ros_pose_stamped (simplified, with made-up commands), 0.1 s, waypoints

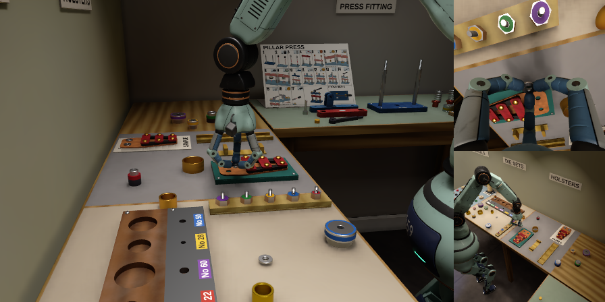R 423 -136 57, 1 0 -100, 87 -49 1, 17, tips 0 -18 132, 14 8 131, -14 8 132. Base. Camera 336 659 379, 12 -93 -33, -99 -13 0
pose: {position: {x: 0.4234, y: -0.1359, z: 0.0572}, orientation: {x: 0.863, y: 0.506, z: 0.002, w: 0.003}}
gripper: {position: 0.0172}
thumb: {thumb_x: 0.0000, thumb_y: -0.0179, thumb_z: 0.1315}
index: {index_x: 0.0137, index_y: 0.0077, index_z: 0.1314}
middle: {middle_x: -0.0139, middle_y: 0.0082, middle_z: 0.1317}
base: {forward: 0.0000, left: 0.0000, turn_left: 0.000}

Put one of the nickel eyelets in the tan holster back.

pose: {position: {x: 0.4468, y: -0.1984, z: 0.0422}, orientation: {x: 0.895, y: 0.445, z: 0.000, w: 0.003}}
gripper: {position: 0.0021}
thumb: {thumb_x: 0.0000, thumb_y: -0.0160, thumb_z: 0.1309}
index: {index_x: 0.0114, index_y: 0.0063, index_z: 0.1302}
middle: {middle_x: -0.0119, middle_y: 0.0052, middle_z: 0.1296}
base: {forward: 0.0000, left: 0.0002, turn_left: 0.000}
